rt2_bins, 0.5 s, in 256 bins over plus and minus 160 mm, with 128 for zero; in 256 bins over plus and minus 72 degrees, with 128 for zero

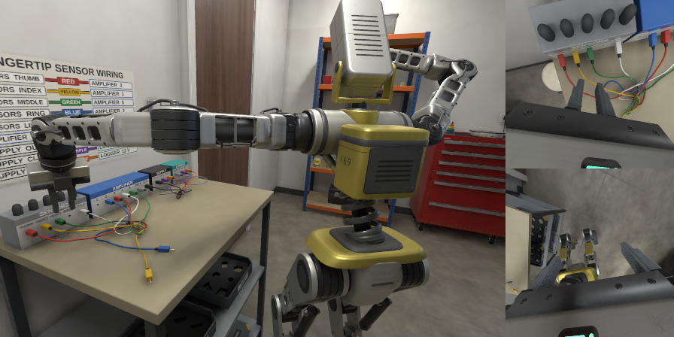R 290 -180 352, 0 0 -100, 0 -100 0, 110. L 69 765 112, 26 17 -95, 52 -85 -1, 22. Base. Camera -596 425 388, 94 -20 -27, -20 -98 4

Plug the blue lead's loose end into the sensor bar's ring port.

0 128 128 128 128 128 128 0 114 75 126 127 128 59 197 128 128 128
